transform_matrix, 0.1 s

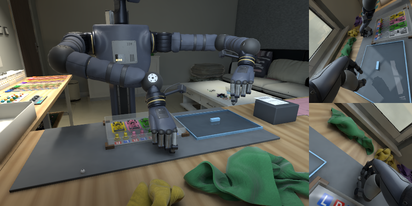R 627 39 5, 0 0 -100, 100 0 0, 11, tips 17 28 107, 18 66 108, 7 44 74, -10 41 66, -22 40 58. L 529 357 104, 0 0 -100, -64 77 0, 7, tips 15 -31 125, 16 -63 126, 6 -43 74, -10 -40 66, -21 -39 59. Base. Camera 1110 -147 324, -91 28 -30, 29 96 -2
right matrix: -0.004 1.000 0.002 0.627 1.000 0.004 0.000 0.039 0.000 0.002 -1.000 0.005; gripper: 0.011; thumb: 0.017 0.028 0.107; index: 0.018 0.066 0.108; middle: 0.007 0.044 0.074; ring: -0.010 0.041 0.066; little: -0.022 0.040 0.058
left matrix: -0.767 -0.641 -0.004 0.529 -0.641 0.767 -0.004 0.357 0.006 -0.001 -1.000 0.104; gripper: 0.007; thumb: 0.015 -0.031 0.125; index: 0.016 -0.063 0.126; middle: 0.006 -0.043 0.074; ring: -0.010 -0.040 0.066; little: -0.021 -0.039 0.059
base: 0.000 0.000 0.000

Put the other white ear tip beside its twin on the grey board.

right matrix: -0.004 1.000 0.002 0.627 1.000 0.004 0.000 0.039 0.000 0.002 -1.000 0.008; thumb: 0.017 0.028 0.106; index: 0.018 0.065 0.108; ring: -0.010 0.041 0.065
left thumb: 0.014 -0.031 0.125; index: 0.016 -0.062 0.126; middle: 0.007 -0.043 0.073
